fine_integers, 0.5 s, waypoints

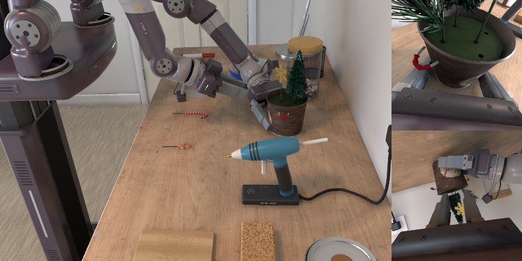R 531 -94 132, 84 26 -48, -22 97 14, 28. L 647 -66 21, 45 -77 -45, -86 -50 0, 89. Camera 559 -1079 614, -13 84 -52, 99 11 -8
53147,-9418,13151,-1436,20822,2817,2829,64693,-6614,2101,19934,-11437,12325,8937

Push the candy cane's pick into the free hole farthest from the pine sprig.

44188,-5861,11785,-239,26533,2387,2829,64685,-6608,2102,19944,-11422,12309,8500
